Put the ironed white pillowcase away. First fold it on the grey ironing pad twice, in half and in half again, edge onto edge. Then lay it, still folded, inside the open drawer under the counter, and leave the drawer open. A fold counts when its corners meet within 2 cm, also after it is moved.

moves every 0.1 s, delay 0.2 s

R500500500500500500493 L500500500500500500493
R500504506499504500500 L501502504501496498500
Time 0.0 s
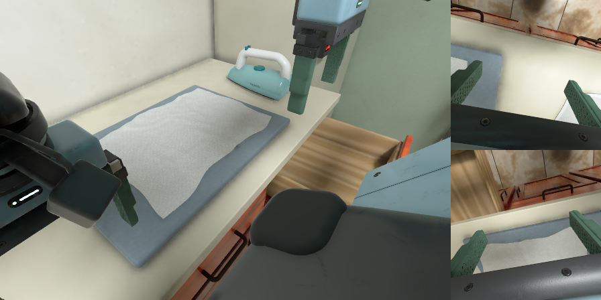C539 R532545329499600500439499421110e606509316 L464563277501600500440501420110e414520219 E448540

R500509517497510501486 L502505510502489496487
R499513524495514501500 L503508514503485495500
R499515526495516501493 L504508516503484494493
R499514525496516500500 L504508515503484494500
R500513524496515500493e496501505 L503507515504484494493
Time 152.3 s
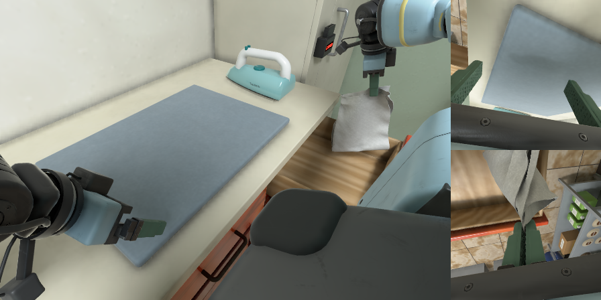C539 R607586410533594500543485589003e595523334 L462585307523582552409500542110e407562218 E448540

hold
hold
hold
hold
hold
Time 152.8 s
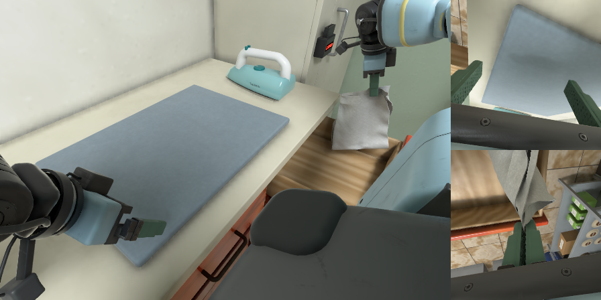C539 R607586410533594500543485589003e596523334 L462585307523582552409500542110e407562218 E448540

hold
hold
hold
hold
hold
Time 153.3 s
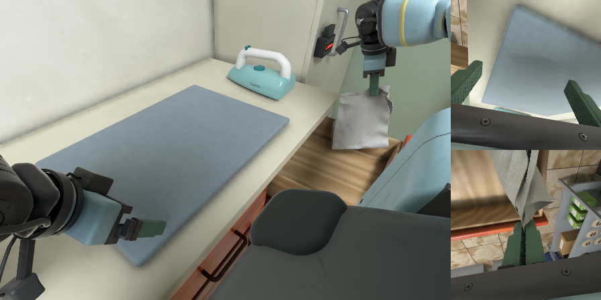C539 R607586410533594500543485589003e596523334 L462585307523582552409500542110e407562218 E448540

hold
hold
hold
hold
hold
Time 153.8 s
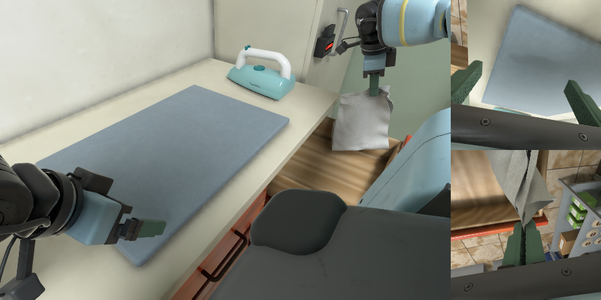C539 R607586410533594500543485589003e596523334 L462585307523582552409500542110e407562218 E448540

hold
hold
hold
hold
hold
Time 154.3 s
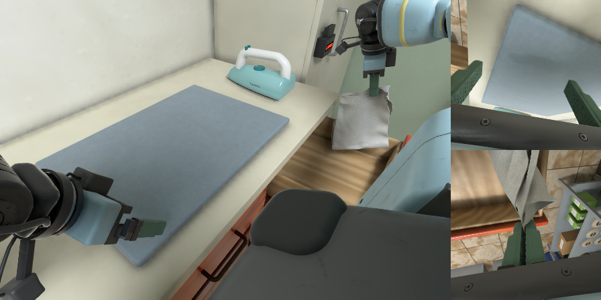C539 R607586410533594500543485589003e596523334 L462585307523582552409500542110e407562218 E448540

hold
hold
R501507506500504500500
R502514511499508501500
R502516510499509501500
R502512508499507500500
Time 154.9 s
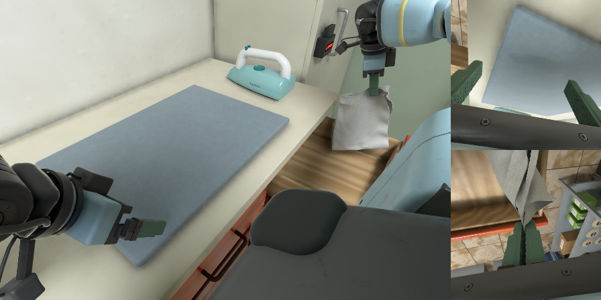C539 R607586411533594500545485588003e595525335 L462585307523582552409500542110e407562218 E448540

R502508506500505500500
R501511506500505500500
R500515506501507500500
R500517505501507499500
R501512500501504499500
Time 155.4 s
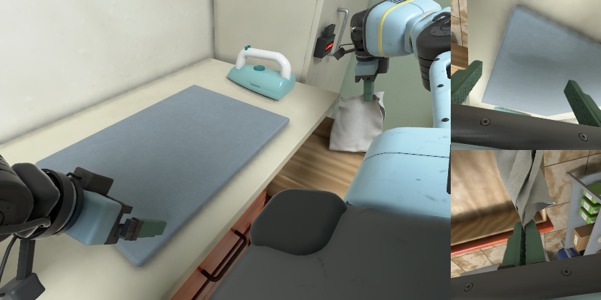C539 R608593415531595493556487582003e587534342 L462585307523582552409500542110e407562218 E448540

R499508496502501499500
R498507494503500499500
R498508494503500498500
R497509493502500498500
R496511491503499498500
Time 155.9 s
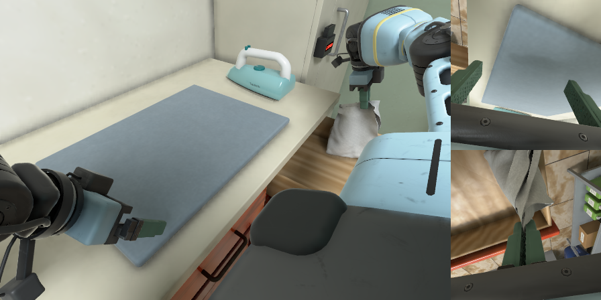C539 R608600415532594494561483577003e589536342 L462585307523582552409500542110e407562218 E448540

R496512489504499497500
R495513487505499497500
R495515485505499497500
R495516485505499497500
R494516485505499498500
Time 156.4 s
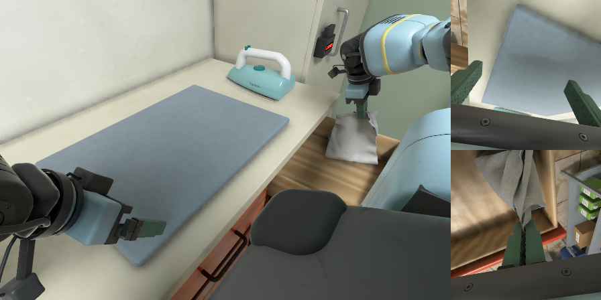C539 R606606410537593501559475577003e595530336 L462585307523582552409500542110e407562218 E448540

R494515486505499498500
R494514486505499499500
R494515486504499499500
R494514486504499499500
R494515486504499499500
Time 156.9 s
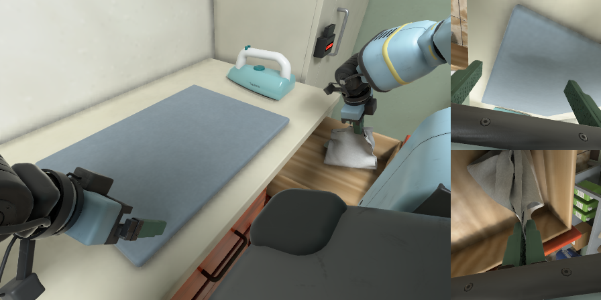C539 R603614401540591510557466575003e596522333 L462585307523582551409500542110e407562218 E448540

R494514486504499499500
R494515486504499499500
R494515486505499499500
R494515486505499499500
R493514486504500499500
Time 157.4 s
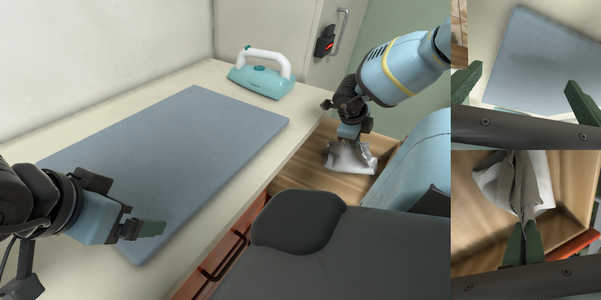C539 R599622393541589518555460573003e595519332 L462585307523582552409500542110e407562218 E448540

R494515486504500499500
R494515486505499499500
R496510490
R498504496
hold
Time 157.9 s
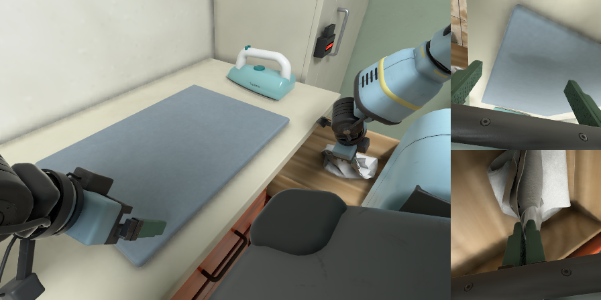C539 R596630385542587526554453570003e594519333 L462585307523582551409500542110e407562218 E448540

hold
hold
hold
R496499494505497501500
R493498488508495504500e506489491
R491498484509494506500
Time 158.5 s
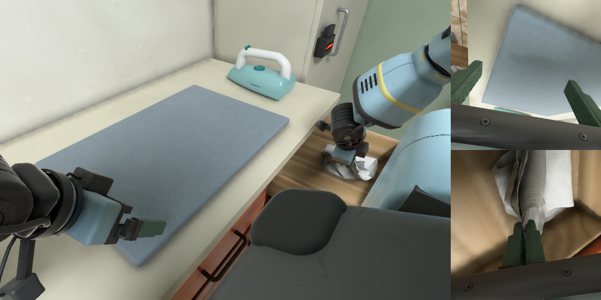C539 R595631384542587527553452570003e594519333 L462585307523582551409500542110e407562217 E448540

R491500484509494506500
R492505486506495505500
R493508489503497504500
R493511490502498502500
R494511490502498502500
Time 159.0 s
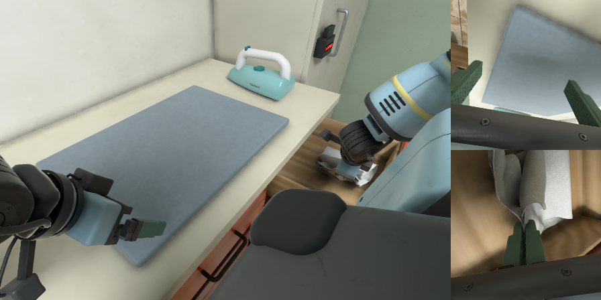C539 R591632376530585543552448568003e598516328 L462586307523582551409500542110e407562218 E448540

R495512490502498502500
R495511492502499502500
R497507495501499501500
R499502498
hold
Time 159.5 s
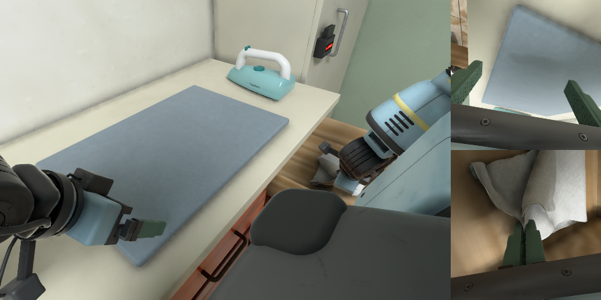C539 R588638371526585546552448568003e601521328 L462586307523582552409500542110e407562218 E448540

hold
hold
R499504498495501502500
R497508496490502505500
R496509495488501506500
R496508495488501505500
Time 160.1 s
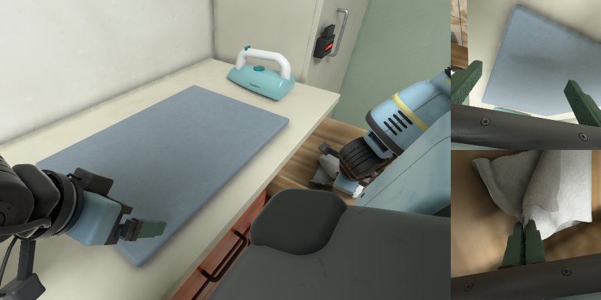C539 R587640370524588542553452570003e601521329 L462586307523582552409500542110e407562218 E448540

R498505497493501503500
hold
hold
hold
hold
R500500500499500501510
